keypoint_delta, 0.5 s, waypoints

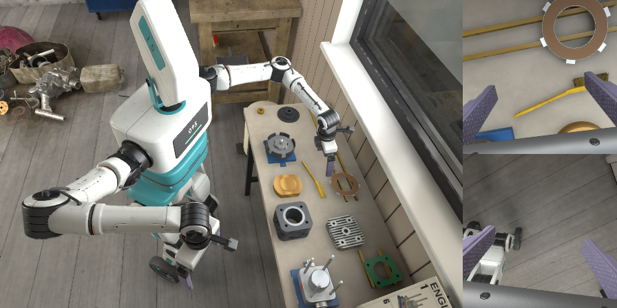R -71 883 312, 0 100 0, -47 0 -88, 128. L 412 1093 828, 18 98 2, 9 0 -100, 128. Base. Camera 1188, 1 79 62, 100 -1 0

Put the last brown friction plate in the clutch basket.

R500500500 L585537439456504497593483476 B500500500
